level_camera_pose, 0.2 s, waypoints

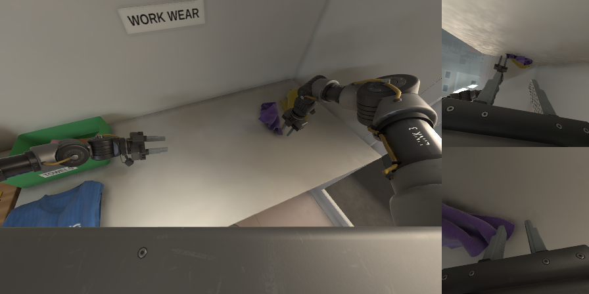R 362 627 531, -4 100 6, 52 7 -85, 35. L -246 517 365, 86 37 35, -37 0 93, 50. Base. Head 0 56. Camera 666, 0 83 56, 100 0 0
R591657383496600506552507415035 L438629341586537535463500593050 B500500500 E500500

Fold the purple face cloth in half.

R590658383 L438629341586537534463500593050
